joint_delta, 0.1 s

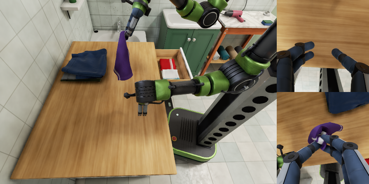R joints -28 25 101 37 -88 110, 588 116 1222, 37 17 -91, 20 -97 -10, 0, tips 0 -10 146, 12 4 147, -12 4 146. L joints 26 1 91 40 -98 84, 452 328 952, 0 0 -100, 29 -96 0, 36, tips 0 27 146, 12 -26 147, -12 -26 147. Torso joints 833. Base. Camera 380 705 1564, 15 -60 -78, -96 -28 3

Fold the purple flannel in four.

R504486501501495491500t500525486i500482490m500482491 L500500500500500500501t500500500i500500500m500499500 B500500500
